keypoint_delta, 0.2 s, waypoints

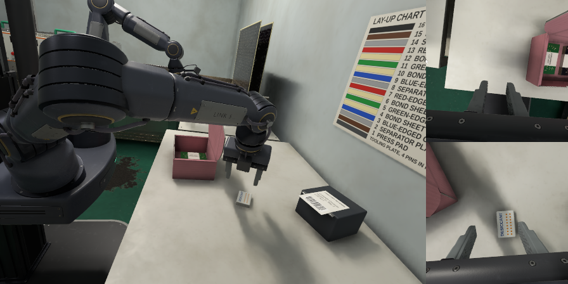R 126 312 541, 10 93 36, 96 0 -26, 68. L -109 239 950, 20 97 -14, 16 -18 -97, 30. Base. Camera 392, 5 37 93, 99 -14 0

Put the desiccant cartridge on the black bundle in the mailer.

R509518499501499500501499500 L500500500 B500500500
